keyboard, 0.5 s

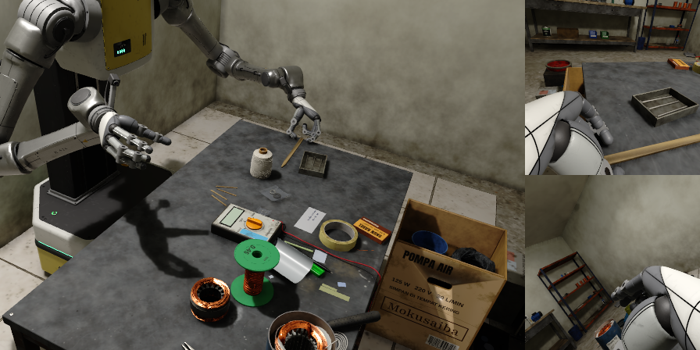R -167 497 837, 96 19 -22, -18 -24 -96, 104, tips 9 -10 133, 25 112 135, 7 113 135, -11 113 131. L 209 745 1374, -23 79 -57, -93 0 37, 18, tips 16 -27 122, 17 -74 124, 7 -47 80, -11 -44 72. Camera 752, 6 55 84, 99 -11 0

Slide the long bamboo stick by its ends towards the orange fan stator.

L> f2 x1 thumb 0 -1 1 index 0 2 0
